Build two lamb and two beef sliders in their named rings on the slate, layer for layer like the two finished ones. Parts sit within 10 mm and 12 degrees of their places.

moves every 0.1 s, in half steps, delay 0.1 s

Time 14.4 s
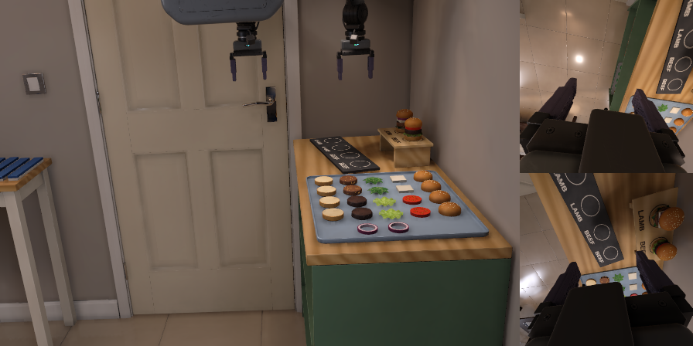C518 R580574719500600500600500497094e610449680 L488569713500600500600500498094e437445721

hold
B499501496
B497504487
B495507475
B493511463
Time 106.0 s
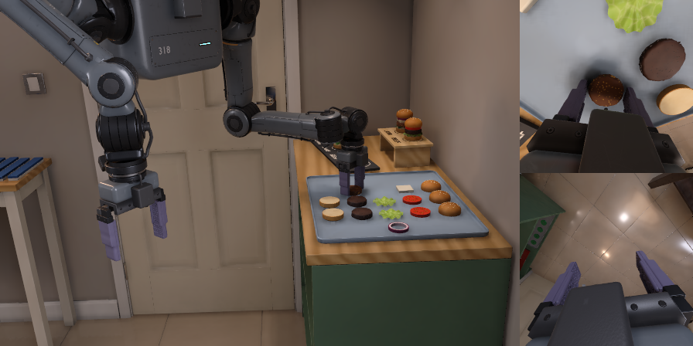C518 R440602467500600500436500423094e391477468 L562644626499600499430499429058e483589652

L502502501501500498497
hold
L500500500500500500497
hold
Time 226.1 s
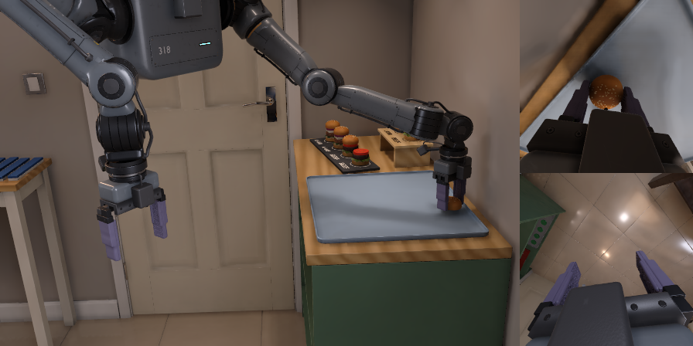C518 R441602467500600500436500423094e391477468 L621639581500600500416500446052e540560610

hold
L500500500499500502508
hold
hold
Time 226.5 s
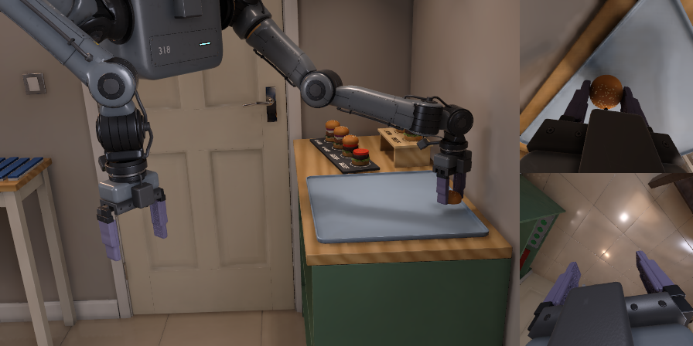C518 R440602467500600500436500423094e391477468 L620636582500600500416500446051e540561610

hold
hold
L493498517501500498508
L485496540
L473496567500498500500
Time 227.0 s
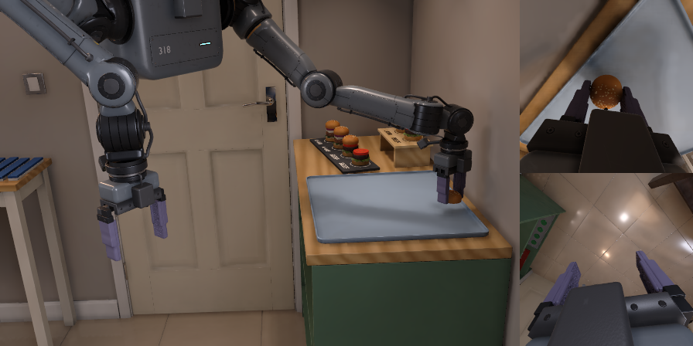C518 R441602467500600500436500423094e391477468 L620635583500600500416500446050e538563611

L468492585499496502500
L465492595499496502508
L463492598502496501500
L463492598502494501500
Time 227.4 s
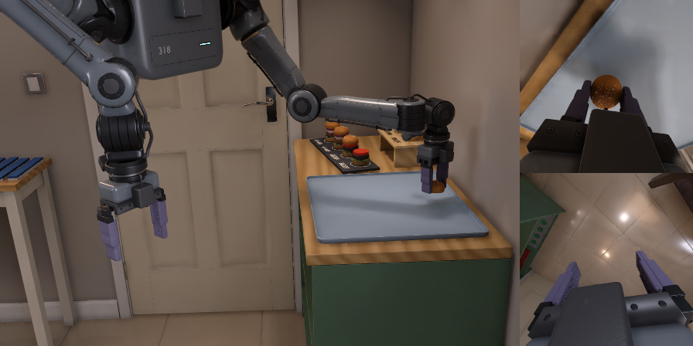C518 R441602467500600500436500423094e391477468 L613634600500600499417500444049e529574624

L464492596500494500500
L465492599500496500500
L463492598502496501508e467518562
L463492598502494501500
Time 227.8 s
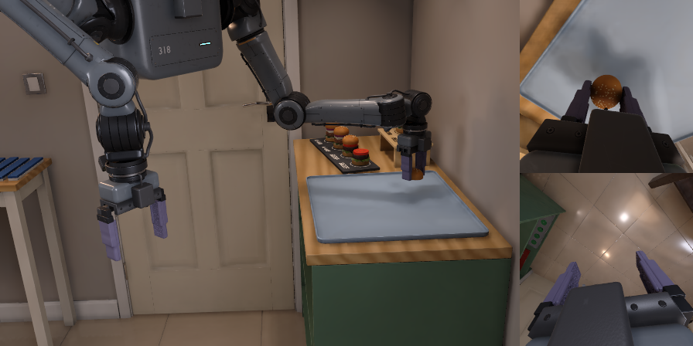C518 R441602467500600500436500423094e391477468 L605632622501600500419500441049e519582639

L466490597
L463492598499496502500
L463492598500494500500
L464492596502494501500
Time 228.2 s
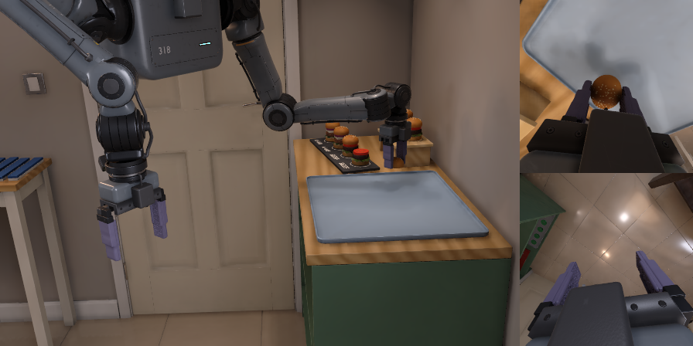C518 R441602468500600500436500423094e391477468 L595630647500600499422500437048e508585652

L466490597502496501500
L466490597500496500500
L464492596500494500500e474500531
L464494592502494501500
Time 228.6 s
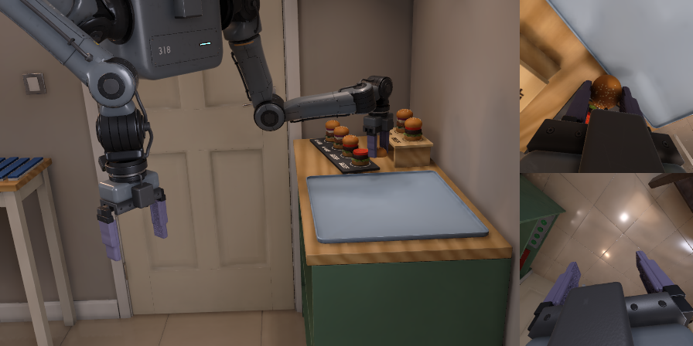C518 R441602468500600500436500423094e391477468 L588628666501600500424500435048e503586657

L469496586502496501500
L475504568500496500500
L480512550500496500500
L488518530502496501500
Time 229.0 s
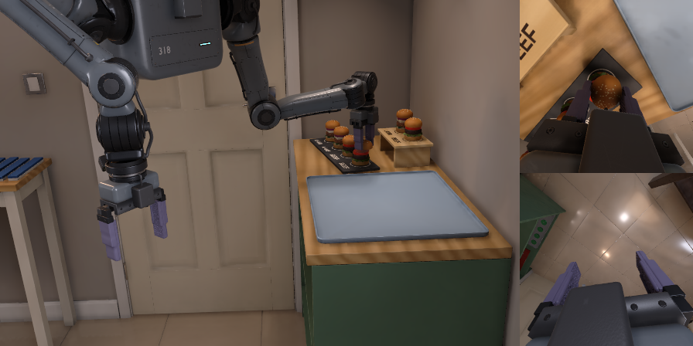C518 R441602468500600500436500423094e391477468 L581627685501600500427500432048e499586661

L496520512
hold
L500504500
hold
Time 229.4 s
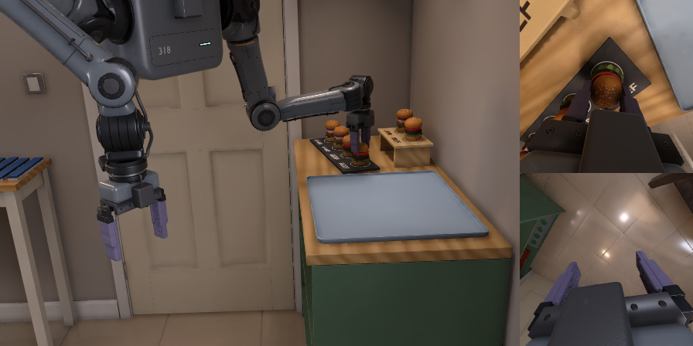C518 R441602467500600500436500423094e391477468 L579631689500600500428500431048e499586660

hold
L501500498500500500532
hold
hold
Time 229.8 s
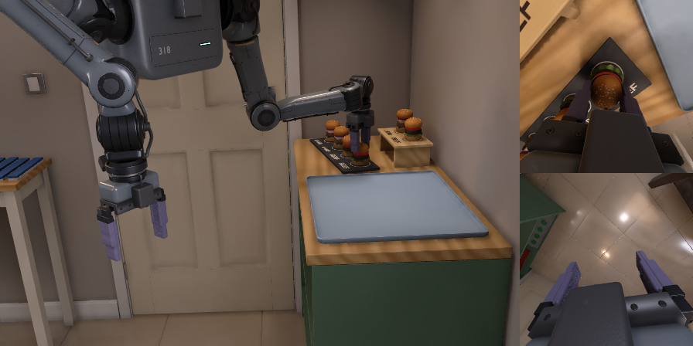C518 R441602467500600500436500423094e391477468 L579631689500600500428500431052e499586660

hold
hold
hold
L500498500
L497486501
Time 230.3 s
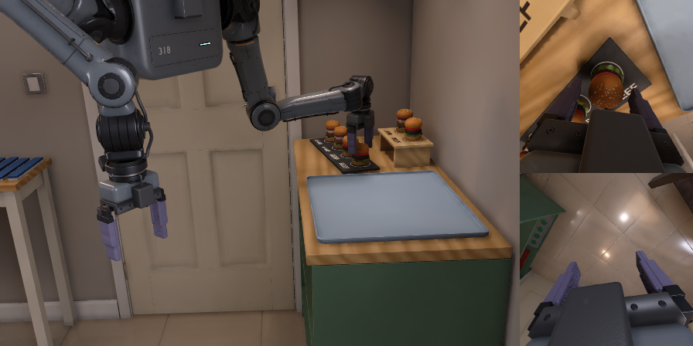C518 R441602467500600500436500423094e391477468 L579631689500600500428500431080e499586660

L491474504
L472470514
L451470523
L432476529
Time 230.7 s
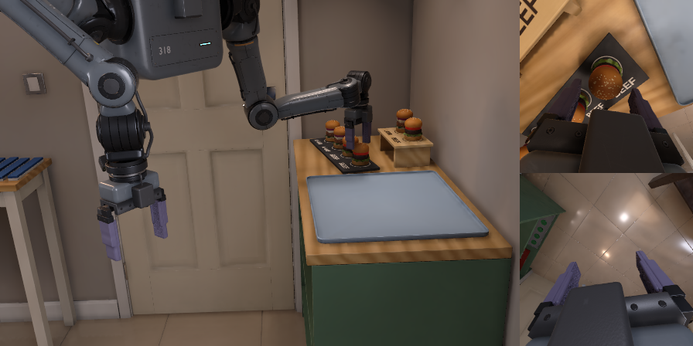C518 R441602467500600500436500423094e391477468 L577626690500600501428501431080e496586663

L423480533e439500512
L422484535e441498509
L430486533e449498502
L446490523e462498498
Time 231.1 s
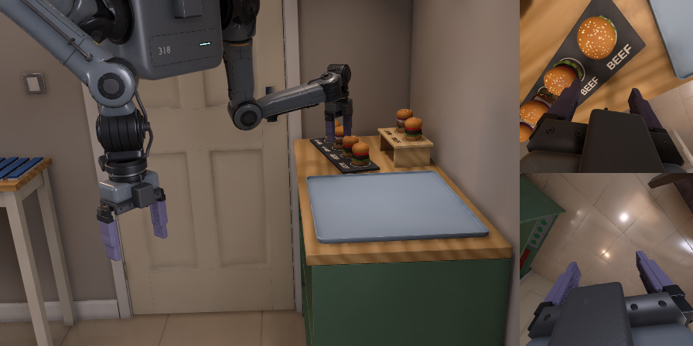C518 R441602468500600500436500423094e391477468 L560621697501600501428501431080e483586665

L467494514e478498499
L485496508e490498501
Le497500501
hold
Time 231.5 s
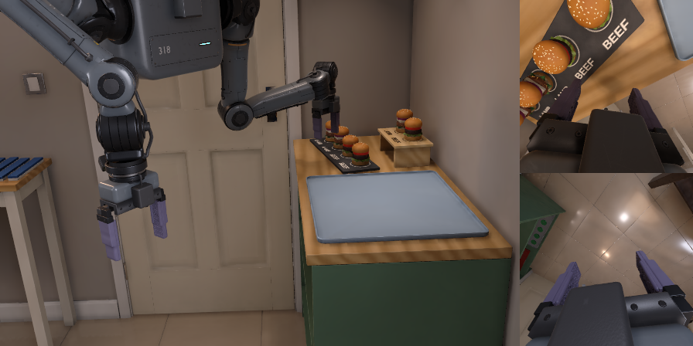C518 R441602468500600500436500423094e391477468 L552619701500600500428501431080e477586665

hold
hold
hold
hold
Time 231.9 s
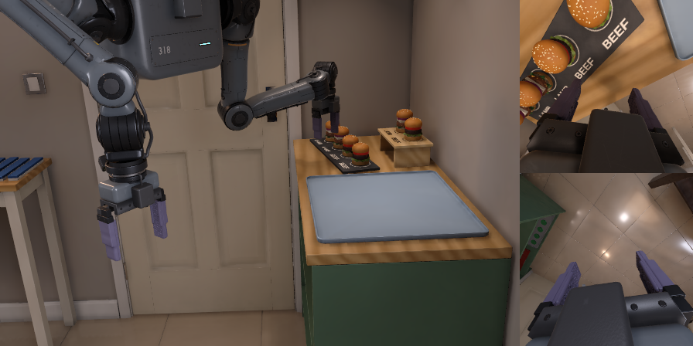C518 R441602467500600500436500423094e391477468 L552619701500600500428500431080e477586665

hold
hold
hold
hold
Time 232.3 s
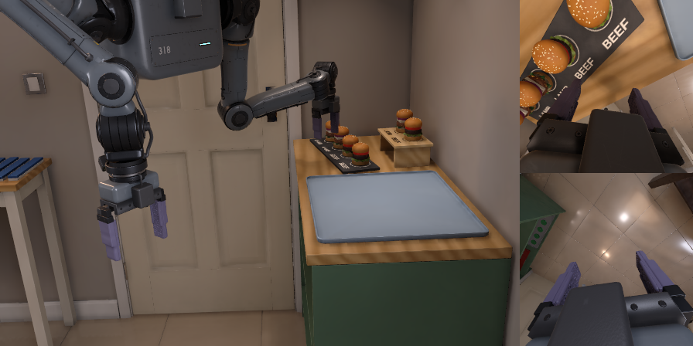C518 R441602467500600500436500423094e391477468 L552619701500600500428500431080e477586665

done
